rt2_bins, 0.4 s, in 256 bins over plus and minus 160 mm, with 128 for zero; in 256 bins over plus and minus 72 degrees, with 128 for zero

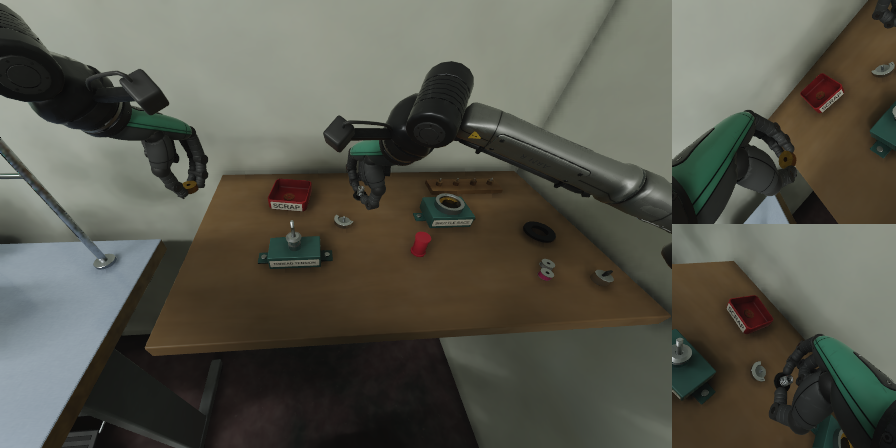R 537 -120 952, 3 1 -100, 98 21 3, 10, tips 18 29 107, 18 63 108, 7 44 65, -10 42 57, -21 41 52. L 555 162 988, 0 1 -100, -93 37 0, 16, tips 14 -31 124, 24 -61 125, 6 -63 126, -10 -43 56, -22 -42 51. Base. Camera 178 -13 1231, 72 -13 -68, -15 -99 3

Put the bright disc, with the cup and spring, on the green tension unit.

0 109 182 132 129 128 140 255 128 128 128 128 128 128 128 128 128 128 128 128 128 128 128 128 128 128 128 128 128 253 128 128 128 128 128 128 128 128 128 128 128 128 128 128 128 128 128 128
